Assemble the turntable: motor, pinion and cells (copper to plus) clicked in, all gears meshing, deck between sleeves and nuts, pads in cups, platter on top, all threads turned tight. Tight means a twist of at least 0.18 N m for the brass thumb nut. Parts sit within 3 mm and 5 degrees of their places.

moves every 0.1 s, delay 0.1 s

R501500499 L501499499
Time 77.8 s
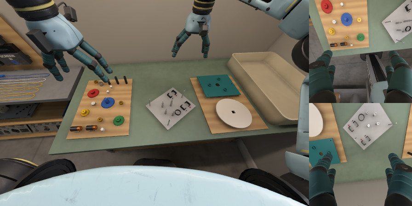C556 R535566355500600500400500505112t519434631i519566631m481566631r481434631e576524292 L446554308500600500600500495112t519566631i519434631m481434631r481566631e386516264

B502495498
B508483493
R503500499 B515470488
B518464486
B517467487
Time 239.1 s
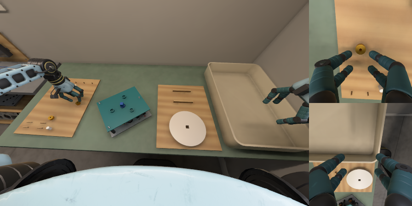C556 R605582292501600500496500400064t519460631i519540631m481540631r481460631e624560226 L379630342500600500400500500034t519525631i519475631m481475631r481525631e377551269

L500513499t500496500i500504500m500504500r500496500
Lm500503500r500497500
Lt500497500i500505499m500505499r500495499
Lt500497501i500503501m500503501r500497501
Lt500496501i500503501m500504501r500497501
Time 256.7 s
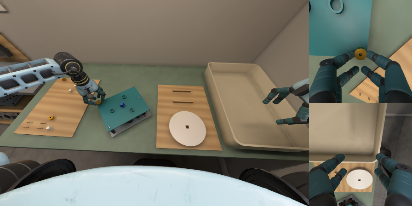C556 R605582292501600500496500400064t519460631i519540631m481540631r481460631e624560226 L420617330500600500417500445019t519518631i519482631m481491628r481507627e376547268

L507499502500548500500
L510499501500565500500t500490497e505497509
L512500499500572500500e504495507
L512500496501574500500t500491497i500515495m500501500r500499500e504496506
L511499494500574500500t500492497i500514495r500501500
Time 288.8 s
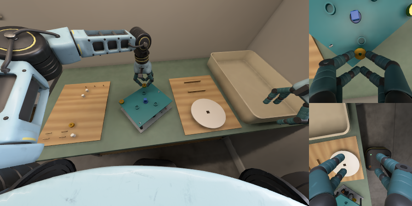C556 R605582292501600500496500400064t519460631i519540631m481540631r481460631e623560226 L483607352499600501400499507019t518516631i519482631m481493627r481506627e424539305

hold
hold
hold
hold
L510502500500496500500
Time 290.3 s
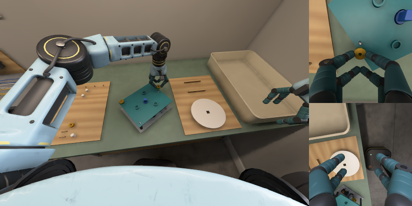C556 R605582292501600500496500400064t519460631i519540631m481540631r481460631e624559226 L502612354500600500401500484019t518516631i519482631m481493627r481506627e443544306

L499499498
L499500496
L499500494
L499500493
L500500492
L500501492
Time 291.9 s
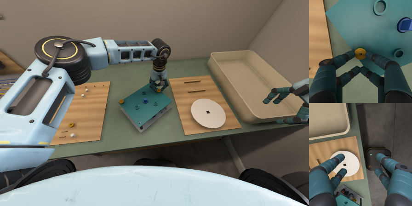C556 R605582292501600500496500400064t519460631i519540631m481540631r481460631e624559226 L503616350500600500401500484019t518517631i519482630m481493627r481506627e441545307

L502500499500524500500
L506500498500548500500i500517493r500496498
L509500497500566500500
L510500495500571500500
L509500492500573500500
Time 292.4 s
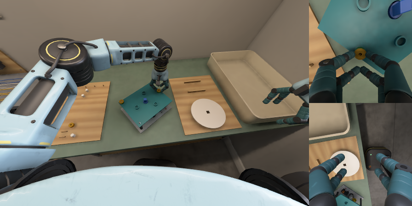C556 R605582292501600500496500400064t519460631i519540631m481540631r481460631e624559226 L505616350500600500404500528019t518517631i519482631m481493627r481506627e442546307

L507500491500573500500t500491497i500517494m500504499r500497499
L505500489500573500500
L503500488500573500500
L500500488500573500500
L498500487500573500500
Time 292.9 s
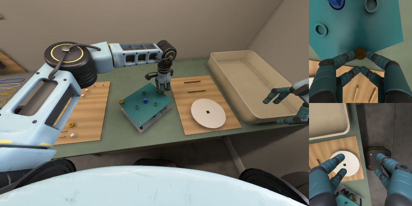C556 R605582292501600500496500400064t519460631i519540631m481540631r481460631e624559226 L508616346500600500480499598019t518517631i519482631m481493628r481506627e443548307

L495500488500573500500
L493500489500573500500
L491500491499573500500
L489500493499573501500e491499500
L488500495499573501500
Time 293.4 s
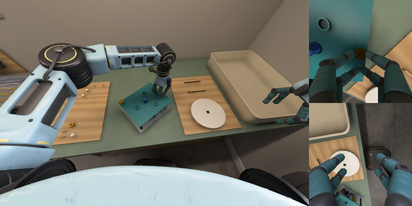C556 R605582292501600500496500400064t519460631i519540631m481540631r481460631e624559226 L507616342500600501578500563019t518517631i519482631m481493628r481506627e439549307

L487500497500572500500
L487500500500572500500
L487500502499573500500
L488500505499573500500
L490500507499573500500
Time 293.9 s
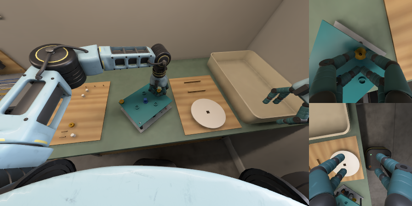C556 R605582292501600500496500400064t519460631i519540631m481540631r481460631e624559226 L502616341500600501592501461019t518517631i519482631m481493628r481506627e434549307

L492500509500573500500
L494500510500573500500
L497500510500573500500
L499500511500573501500
L502500510500573501500
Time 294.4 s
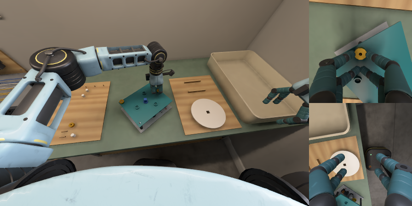C556 R605582292501600500496500400064t519460631i519540631m481540631r481460631e624559226 L499616345500600500508500400019t518517631i519482631m481493628r481506627e433551307

L503500509500569500500t500492498i500512496m500503499r500497499
L503500506500549500500t500497500i500504499m500501500r500499500
Lt500501500i500499500m500499500r500501500
Lt500503500i500497500m500497500r500503500
Lt500505499i500495500m500495500r500505500
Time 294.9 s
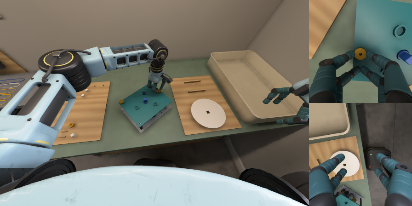C556 R605582292501600500496500400064t519460631i519540631m481540631r481460631e624559226 L500616349499600500430500428021t518518632i519481631m481493628r481507628e436553307

Lt500507500i500493500m500489502r500511502
Lt500504500i500496500m500488503r500512503
Lt500501500i500499500m500490502r500510502
L498499498500496500500i500501500m500493501r500507502
L496500495500476500500
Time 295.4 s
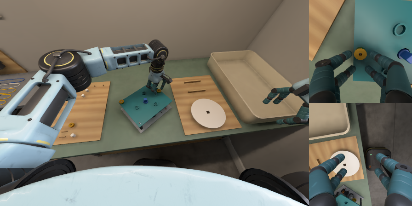C556 R605582292501600500496500400064t519460631i519540631m481540631r481460631e624559226 L500617349499600500429500429033t518524631i519475631m481481630r481519630e436553307

L495501492501452500500i500501500e493496499
L495501490501435499500e493495500
L497500488501428499500r500501500e494495500
L499500488500426499500e497495500
L502499488500426499500e499496500
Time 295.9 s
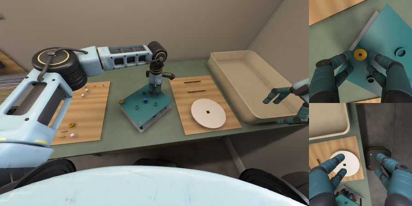C556 R605582292501600500496500400064t519460631i519540631m481540631r481460631e624559226 L499617346499600501488501401032t518524631i519476631m481477631r481523631e433551307

L504500489500426500500
L506500489500426500500
L508500491500426500500
L509499493501426499500
L510499496501426499500
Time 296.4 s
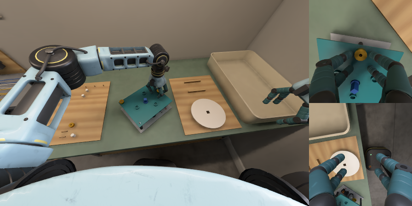C556 R605582292501600500496500400064t519460631i519540631m481540631r481460631e624559226 L501617341499600500583501445031t518524631i519476631m481477631r481523631e434550307

L510499498501426500500
L511499501500426500500
L510499504500426500500
L509500506501426499500
L506500508501426499500e514497500
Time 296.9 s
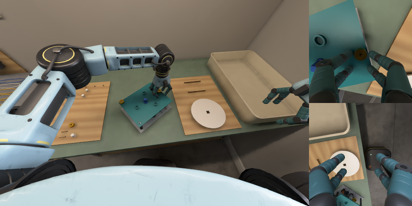C556 R605582292501600500496500400064t519460631i519540631m481540631r481460631e624559226 L506617341499600500587501550031t518524631i519476631m481477631r481523631e438549307

L504500509501426500500
L502499510501426500500
L500499510501426500500
L497499511501426499500
L494499510501426499500
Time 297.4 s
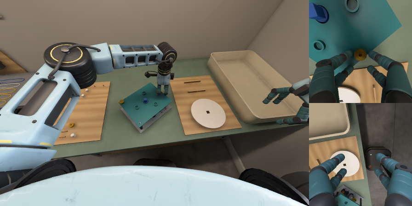C556 R605582292501600500496500400064t519460631i519540631m481540631r481460631e624559226 L508617346499600500494499600031t518524631i519476631m481477631r481523631e443548307

L492499508500426499500
L490499507500426500500
L489499505500426500500t500495500i500505500m500504500r500495500
L488499502501426500500
L488499500501430500500t500495500i500505500r500495500
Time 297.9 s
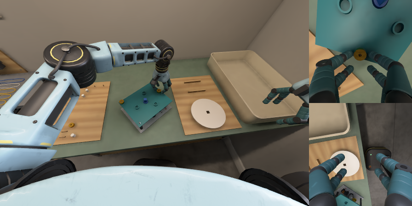C556 R605582292501600500496500400064t519460631i519540631m481540631r481460631e624559226 L505617350499600500408499539030t518523631i519477631m481477631r481522631e443547307

L491499499501450500500t500495500i500505500m500504500r500495500
Li500501500m500504501
Lt500498499i500504499m500502500r500497499
L499500499t500495498i500510497m500506498r500493497
Lt500491496i500516494m500511495r500488495
